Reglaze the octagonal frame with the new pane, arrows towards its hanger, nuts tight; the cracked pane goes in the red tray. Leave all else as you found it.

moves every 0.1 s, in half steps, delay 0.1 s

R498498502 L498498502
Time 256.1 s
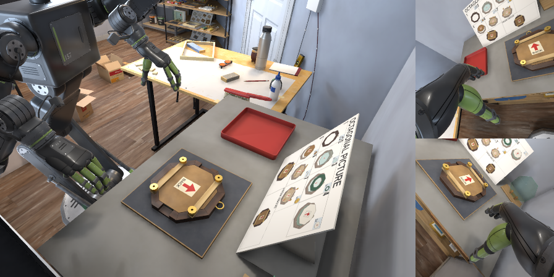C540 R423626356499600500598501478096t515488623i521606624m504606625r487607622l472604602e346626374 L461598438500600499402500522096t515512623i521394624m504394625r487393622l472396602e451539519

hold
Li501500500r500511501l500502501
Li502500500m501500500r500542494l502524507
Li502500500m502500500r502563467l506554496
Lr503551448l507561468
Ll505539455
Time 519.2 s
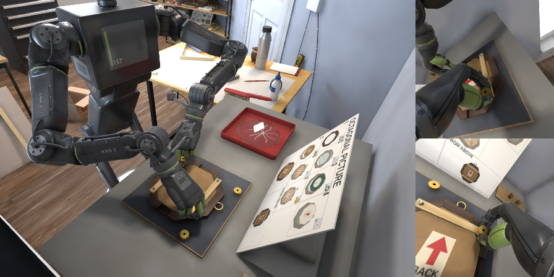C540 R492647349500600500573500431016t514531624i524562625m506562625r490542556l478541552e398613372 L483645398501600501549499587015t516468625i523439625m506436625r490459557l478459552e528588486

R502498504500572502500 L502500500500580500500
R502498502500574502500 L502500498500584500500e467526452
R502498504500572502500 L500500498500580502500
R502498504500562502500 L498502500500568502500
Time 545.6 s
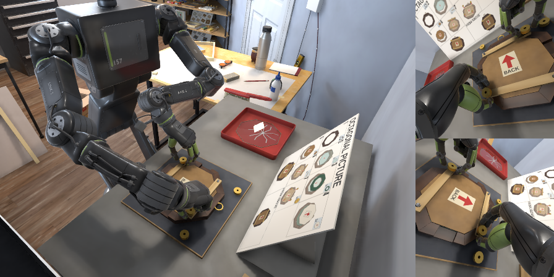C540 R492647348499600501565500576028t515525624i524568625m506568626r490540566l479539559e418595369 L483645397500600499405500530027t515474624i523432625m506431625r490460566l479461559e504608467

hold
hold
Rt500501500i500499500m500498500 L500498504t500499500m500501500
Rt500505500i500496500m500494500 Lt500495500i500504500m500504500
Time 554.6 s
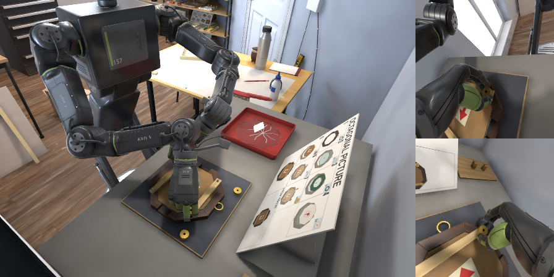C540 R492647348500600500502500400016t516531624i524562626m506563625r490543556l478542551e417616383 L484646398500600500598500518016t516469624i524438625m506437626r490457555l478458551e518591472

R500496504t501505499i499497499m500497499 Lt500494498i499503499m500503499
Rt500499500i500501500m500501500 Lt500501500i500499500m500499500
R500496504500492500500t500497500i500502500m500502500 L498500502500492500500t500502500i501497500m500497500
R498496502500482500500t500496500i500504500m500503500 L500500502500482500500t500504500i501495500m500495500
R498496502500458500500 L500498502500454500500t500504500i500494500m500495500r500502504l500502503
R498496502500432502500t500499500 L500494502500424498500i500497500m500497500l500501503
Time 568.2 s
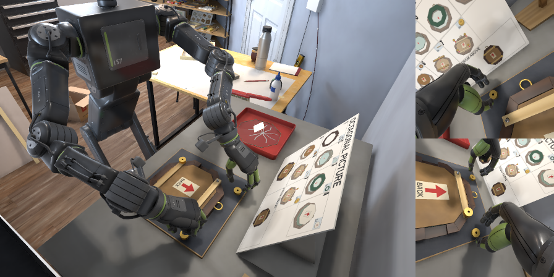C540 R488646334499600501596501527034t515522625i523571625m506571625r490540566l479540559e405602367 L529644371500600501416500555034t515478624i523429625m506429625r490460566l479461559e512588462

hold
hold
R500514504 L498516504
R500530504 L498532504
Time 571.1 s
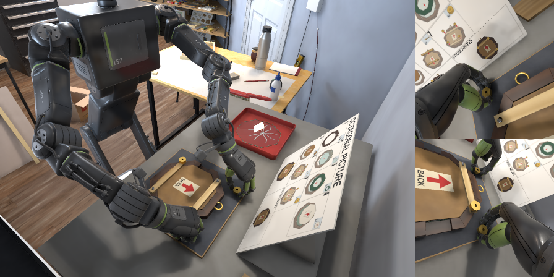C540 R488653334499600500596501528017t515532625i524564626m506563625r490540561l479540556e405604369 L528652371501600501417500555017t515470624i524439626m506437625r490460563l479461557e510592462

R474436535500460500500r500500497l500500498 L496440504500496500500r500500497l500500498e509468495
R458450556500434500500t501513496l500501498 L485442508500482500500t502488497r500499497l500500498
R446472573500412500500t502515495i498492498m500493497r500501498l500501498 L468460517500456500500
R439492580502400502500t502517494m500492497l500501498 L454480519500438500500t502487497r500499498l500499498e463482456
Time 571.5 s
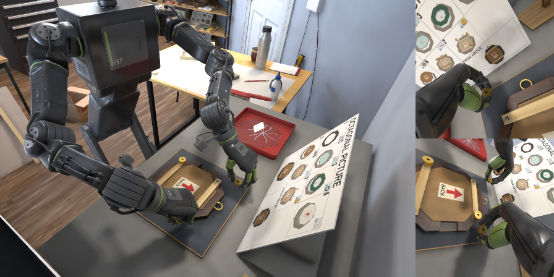C540 R483642340499600500585501552017t515532625i524564625m506563625r490540558l479540553e403601366 L527642372501600501413500550016t515471624i524440626m507438625r490460559l479461554e512587462

R437498584502396502500i498491497r500501499 L451492521500430500500t502485496i498508497m499506498r500499498e453480451
R441496582502396500500r499501499l500501499e504490496 L457494522500432500500t502484495i498509497m499507497
R441498582500398500500i499490497e496472483 L460498520500438500500t502483495r500499499l500499499
R450504569502416502500e494464481 L468506517502452500500m500507497r500499499
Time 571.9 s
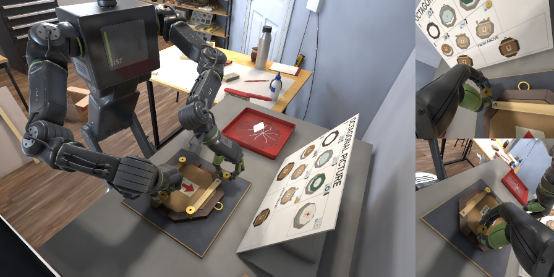C540 R472641355499600499537501593016t515533624i524564626m506563625r490541557l478541551e402601366 L519639375501600500401501511016t515470624i524440626m506438625r490459557l478460552e504584454

R462516550502440502500r500502499e499474488 L476516514502468500500l500499499e461498474
R479518530502464502500e504488496 L489516511500484500500t502489497i498507498m500505498r500499499e480496484
L497506506500494500500t502488496
R499500506t501514496i498492498 Lt501488497
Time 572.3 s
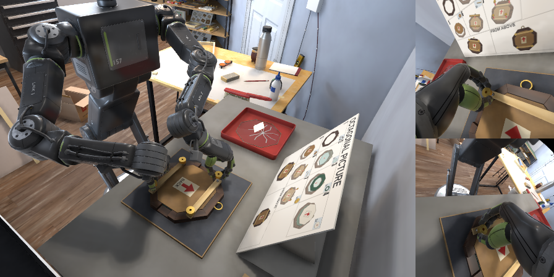C540 R462643368499600499481501598016t515533624i524564625m506563625r490543556l478542551e400596363 L513642378501600500402501479016t515470624i524440626m506438625r490458556l478458551e496584449

Rt501511497i498493498m500494498
hold
R498500502 L500498502
R496504502t501512496e500494498 L498504502
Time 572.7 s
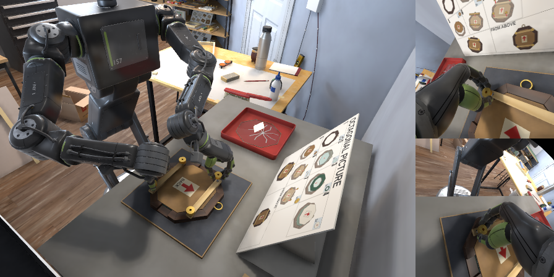C540 R462643368499600500479500598017t515532624i524564626m507563625r490543556l478542551e401595363 L513642378500600501402501479016t516471624i524440626m506438625r490457556l478458551e496584449

R496508500e500492496 L498508502
R498506500e502492496 L500506502
R500506502e504496498 L500504502
R500504504 L500504504
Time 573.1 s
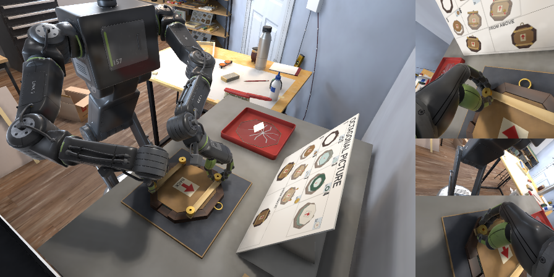C540 R462645368499600500479500598017t515532624i524564625m507563625r490543556l478542551e400594362 L513644377500600501402501479016t515471624i524440626m506438625r490457556l478458551e495585448

R500502504500514500500 L500502504498514500500
R498502504500544500500t501514496m499494498 L500500504500542500500
R498504504500576500500t502516495i499492497m499493497 L500498502500572500500
R496502504498602500500t502518494i499491497 L500498502500594500500e582494565
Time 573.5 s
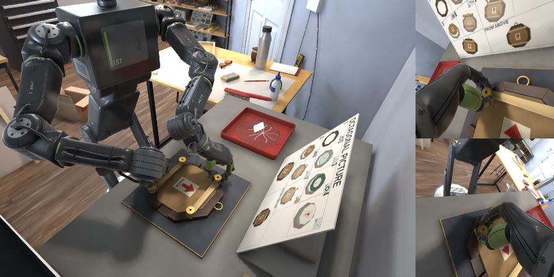C540 R462646368499600500487500599017t515532624i524564625m507563625r490543556l478542551e397595362 L513645377501600500401501486016t516470624i524440626m506438625r490457556l478458551e499586451

R496498502498616500500m500492497 L498498504500608502500t500486496i499508497
R496498502500622498500 L498498504500612502500t500484495i499508497m500506498
R496498504500616498500t503517495 L498498504500606502500t500483494i498510496m500507497e557486567
R496496504500604498500 L500498504498596502500
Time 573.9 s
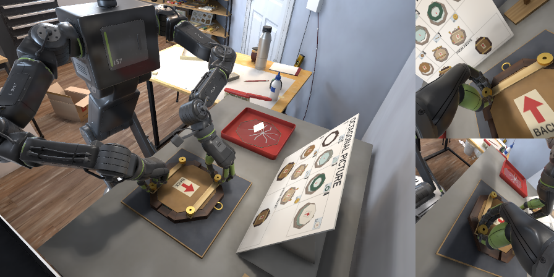C540 R462646368498600499558502581016t514533624i524563625m506563625r490543556l478542551e375597362 L513645377501600501416500554016t516470624i524440626m506438625r490457556l478458551e516585466

R497498506500594498500e444502512 L500498504500590502500t501484495e530482539
R499498506500584498500e466528520 L500498504500580502500
R499496506500578498500e483554530 L502498504498572502500
R499496506500576500500e498572538 L502498504498570502500
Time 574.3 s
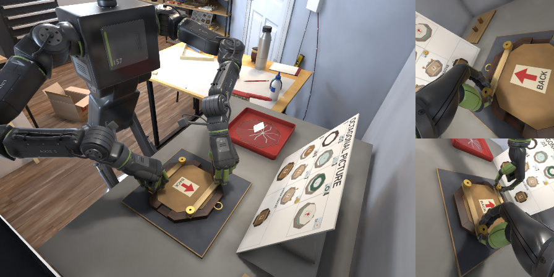C540 R461646368499600500598501521016t515533624i524564625m506563625r490543556l478542551e363597364 L512645377501600502471499596015t516470624i524440626m506438625r490457556l478458551e523581474

R499498506500574500500e513580544 L502498504500568500500
R499498506500574500500 L502498504500568500500
R502498504498576500500 L502498504500568502500
R502498504498572500500 L502498504500566502500
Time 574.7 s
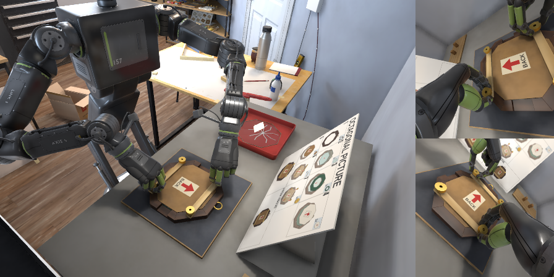C540 R461646369499600501592501461016t515533624i524564625m506563625r490543556l478542551e364612372 L512645378501600501528498596016t516470624i524440625m506438625r490457556l478458551e523584474

R502498504500564500500 L502498502500558500500
R500496504500550500500 L500498502500546500500
R500496504498528500500 L500498504500524502500t499484495
Rt503515495m500492497
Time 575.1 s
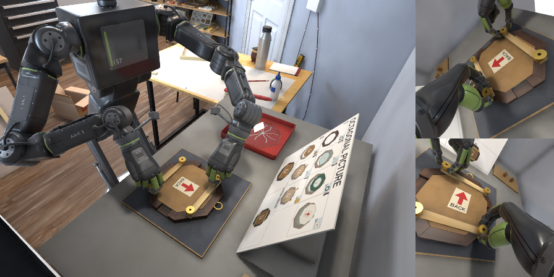C540 R461646369500600501565501424016t515533624i524564625m506563625r490543556l478542551e372620377 L512645378500600501565499576016t516470624i524440626m506438625r490457556l478458551e516587467

Rt502511497i498493499m500494498 Lt499486496i498509497m500506498
L500498504500500498500t499489497i499507498m501505499
Ri498493498
hold
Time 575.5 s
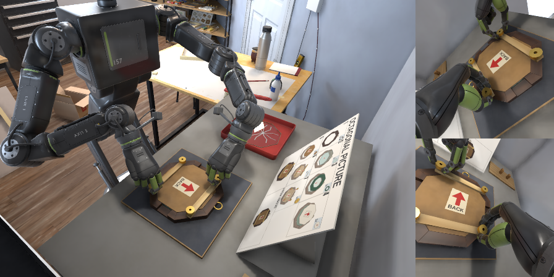C540 R461646369500600500562500422016t515532624i524564626m506563625r490543556l478542551e373620377 L512645378500600501567499574016t515470624i524440626m506438625r490457556l478458551e515587466

Lt500489497
Rt502510497i499494498m500495498 L500498504t500491497i498506498m500505498
Rt501504499i500497499m500498499 Lt500496499i499503499m500502499
R500496502500498500500t500499500i500501500m500501500 L500496504t500501500i500499500m500499500
R500496502500492500500t500497500i500503500m500503500 L500496504500492500500t500503500i500497500m500497500
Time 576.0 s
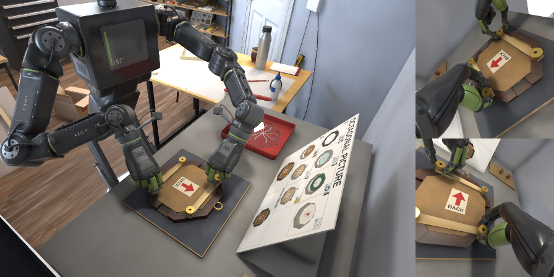C540 R461646369500600500563500422018t516532624i524565625m506564625r490543556l478542551e374620377 L512645378500600501567499574017t515471624i524440626m507437625r490457556l478458551e515587466

R500496502500484500500t500495500i499505500m500505500 L500496504500482500500t500504500i500495500m500495500
R500496504500462500500t500494500m500505500r500498503l500499503 L501496506500462500500t500505500i500492500m500495500r500500503l500501503e525494529
R500494504500440500500t500496500i500501500m500502500r500499503 L502494504500442500500t500502500i500493499r500501504
R498494502500428500500r500498506l501498506 L500492504498432500500i500497500m500499500r500502507l501502506
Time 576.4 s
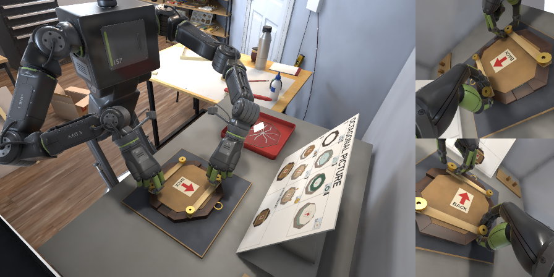C540 R462646369499600500577501437028t515526625i523570626m506569626r490542557l478541552e370618376 L513645378500600502550498586028t515475624i524433626m507432625r490458557l478459552e519586470

R500494500500426500500l500499503 L496494504498432500500t500499500
R500496500500426500500l500500503 L496496504498432500500r500500504l500500503e512488515
R500496502500426498500r500500502l500500502e488440464 L496498502500432500500r500500502l500500502e499516506
R500498502502422498500r500500502e498428460 L498498502500428502500r500500502l500500502e488544501
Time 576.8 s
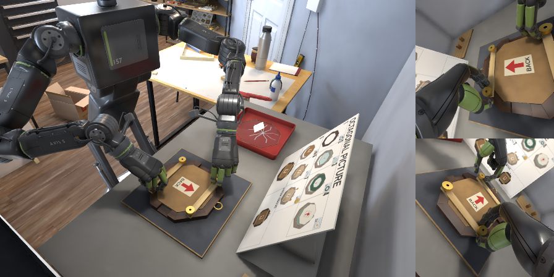C540 R461646369499600500599501486028t515525625i524568625m506568625r490541562l478540557e363609371 L512644378501600501503499600029t515475624i524431626m507431625r490459564l478460557e524582476

R498496500502418500500r500500502e518444468 L500498502500420500500e481546490
R500496500500412500500r500500502l501500501 L502496500498414500500r500501502
R500498502500402500500 L500498500500406498500
R500496502500394500500 L500498502500400500500
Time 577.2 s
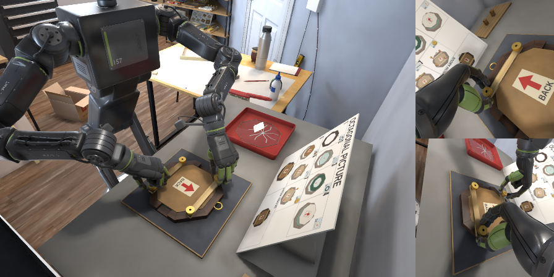C540 R461646369498600500589501546028t515525625i524568625m506568625r490541565l479540558e366598364 L512644378500600500446500584028t515475624i524431626m507431625r490460566l478461559e521590474

R502496502500388500500r500499501l500499501 L500498502500394500500e439506427
R502498504500384500500 L500500504502392500500e430488418
R502498504500388500500 L500498504502394498500e419480415
R500500502500394502500 L500500504502400498500e409474414
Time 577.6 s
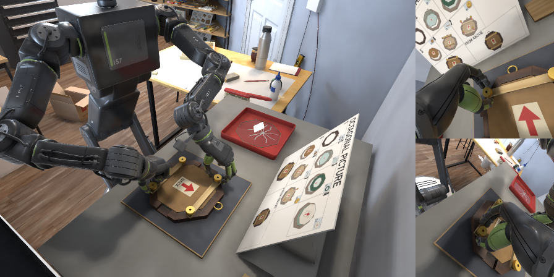C540 R462646369500600500526500597028t515525625i524568625m506568625r490540566l479539560e385599362 L512644378500600500403500523028t515475624i524431626m507431625r490460566l478461559e509591461

R498500502500420502500 L497500506502424500500
R498498504500460502500 L497498506502462500500
R498498504
hold
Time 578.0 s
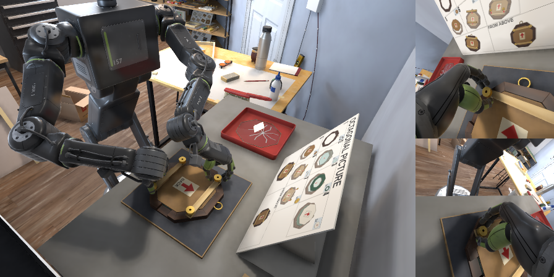C540 R461646369499600501480499598028t515525625i524568625m506568625r490540566l478539560e399597363 L512645378500600501402500479028t515475624i524431626m507431625r490460566l478461559e495587449

hold
R502498502498500500500t500506500i500495500m500495500 Lt500496500i500506500m500505500
hold
Ri500494500m500495500 Lt500496500i499507500m500505500
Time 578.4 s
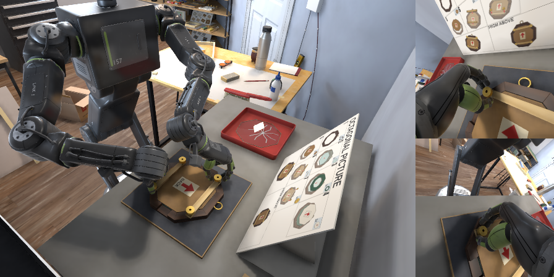C540 R462646369499600500480500598023t515528625i524566626m506566626r490540566l478539560e400597363 L512645378500600501402500479024t515473624i524434626m507434625r490460566l478461559e495587449

Rt499500500i500494500m500494500 Lt500496500i499507500m500505500
Ri500494500m500499500 Li500502499m500505500
Rt500504499i499498499m500498499 Li500504498m499502499
Rt501512497i499497499m500496498r500501498l501500498 L498498504t501491497i499507497m499504497r500499498l501500499
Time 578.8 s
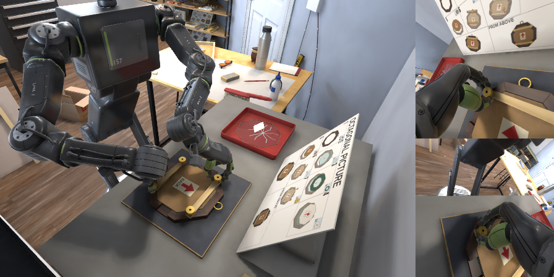C540 R462646369499600500480500598019t515528625i524561626m506563626r490540566l478539560e400597363 L512645378500600501402501479019t515471625i524437626m507438626r490460566l478461559e495587449

Rt501518495i499495498m500493497r500500497 Lt501485495i498510497m499506496r500500497l501500497
R500498502500516500500t501514496m500494497r500500497l501500497 L498498504500514500500t501489497i498508498m500504498
R500498504500544500500i499493498m500493497r500500497 L500498504498542500500r500500497e545500527
R500500504500574500500r500500497l501500497 L502498504498570500500r500500497l500500498
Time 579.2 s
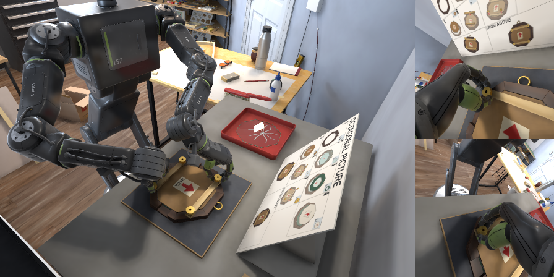C540 R462646368499600500489500599016t515531624i524561626m507563625r490540563l479539557e399597363 L512645378500600501401501487016t515469624i524437626m506438625r491460563l479461556e496588450

R500500504498600500500t501513496m499492497r500500497 L502498504500594500500l500500498
R500500502498614500500t501515496r500500497l500500498e398506497 L502498504500606500500r500500497l500499498e579492573
R500500502500620498500t502517495i498493498m499492497r500500497l500500498 L500498504500612502500t501488496i499509497m500505498l500499498
R500498500500614498500t502518494i498492497m500491496l500501498 L499498506500608502500t501486496i498510497r500500497l500499498
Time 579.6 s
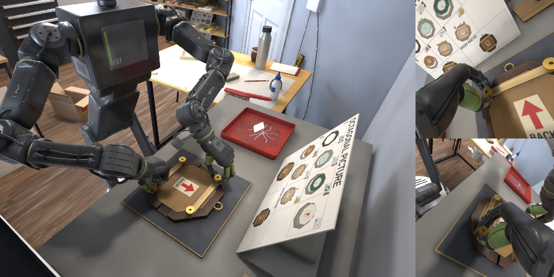C540 R462646369498600500559501581016t515531624i524561626m506563625r490540560l479539554e381599363 L512645378501600501416501554017t515469624i524437626m506438625r491460560l479460554e512587463

R502498500500604498500r500501498 L500498504500598502500t501485495i498511496m500506497r499499497l500499498e542488555
R502500502500596498500l500501499e448512517 L502498504500592502500l500499498e532476536
R502498504500586498500e471540527 L502500504500582502500m500506498
R502498504500578498500m499491497r499501499l500501499e488564539 L502498504500572502500t500486496r500498499
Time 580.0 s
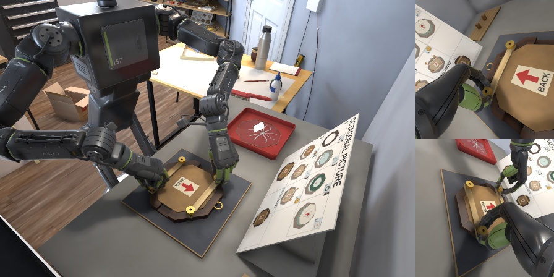C540 R462646369499600500598501519016t516531624i524560625m507562625r490541558l479540552e365599365 L512645378501600501472499596016t516469624i524437626m506438624r490459557l478459552e523583474

R502498504500574500500e505572543 L502498502500566502500
R502498502500574500500 L504498502498566500500
R502498502498572502500r500501499l500501499 L504498502498566500500
R502498502498572502500 L504498502500568500500
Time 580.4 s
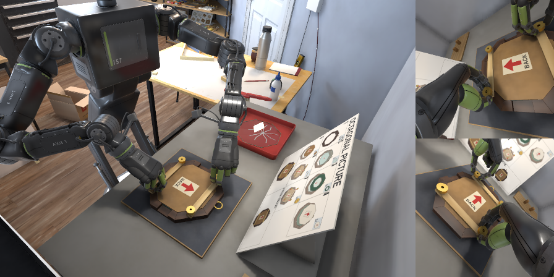C540 R462646369500600501594500465016t515531624i524560625m506562625r490541557l478541552e364612373 L513645378501600501522499597016t515469624i524438625m506439625r490458556l478458551e523583476

R500498502500568500500 L504498502500564502500
R500498502500562500500 L502498502500558502500
R500498504500546502500 L500498504500544500500
R500498504500524502500 L500498504500522500500
